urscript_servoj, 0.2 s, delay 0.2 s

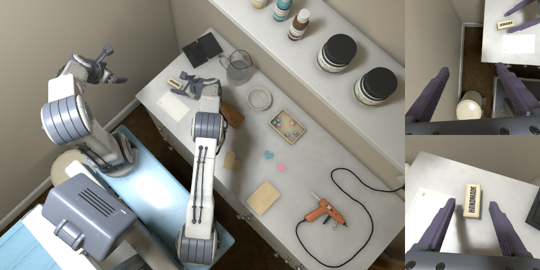R joints -40 74 70 73 39 56, 645 314 37, -16 66 -73, 97 23 0, 57. L joints 65 -4 144 36 28 93, 467 423 277, 37 13 -92, 15 -99 -8, 80. Torso joints 812. Camera 355 -146 1414, 15 17 -97, 71 -70 -1
servoj([-0.6982, 1.2867, 1.2220, 1.2721, 0.6879, 0.9792]) # right
rq_move(73) # right
servoj([1.1273, -0.0659, 2.5104, 0.6240, 0.4863, 1.6184]) # left
rq_move(0) # left
set_torso([0.812])

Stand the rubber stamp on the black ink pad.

servoj([-0.7244, 1.3482, 1.1419, 1.2693, 0.6772, 1.0111]) # right
